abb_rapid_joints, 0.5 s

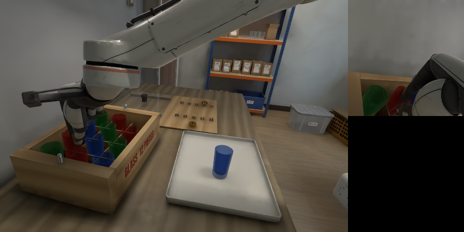R joints 4 43 76 -75 46 81, 849 -182 90, 17 -17 -97, 58 -78 24, 0, tips 21 57 176, 24 75 178, 9 64 89, -14 61 80, -31 60 72. Torso joints 475. Base. Camera 626 284 376, -5 -91 -42, -100 3 6
MoveAbsJ [4.2,43.4,75.6,-74.7,46.1,80.8], vmax, fine, tool0;
g_MoveTo 0.0;
Set_thumb [21.4,56.5,175.9];
Set_index [24.0,75.3,177.9];
Set_middle [9.0,63.6,89.1];
Set_ring [-14.1,60.6,79.5];
Set_little [-31.3,59.6,72.0];
Set_torso [475.1];
Set_base [0.0,0.0,0.0];

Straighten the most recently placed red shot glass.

g_MoveTo 0.5;
Set_thumb [21.8,52.4,176.2];
Set_index [23.5,79.1,178.3];
Set_middle [9.0,63.0,89.5];
Set_ring [-14.7,60.3,79.8];
Set_little [-30.4,58.9,72.2];
Set_base [-0.1,-0.1,0.0];
